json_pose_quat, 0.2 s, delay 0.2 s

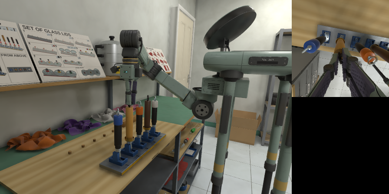R 453 389 267, 0 0 -100, 18 -98 0, 7. Base. Camera 51 986 427, 47 -86 -19, -87 -48 3
{"arm": {"position": [0.453, 0.389, 0.267], "rotation": [0.000, -0.996, -0.090, 0.001], "gripper": 0.007}, "base": [0.000, 0.000, 0.000]}

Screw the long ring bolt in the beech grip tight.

{"arm": {"rotation": [0.001, -0.945, 0.327, 0.000], "gripper": 0.009}}
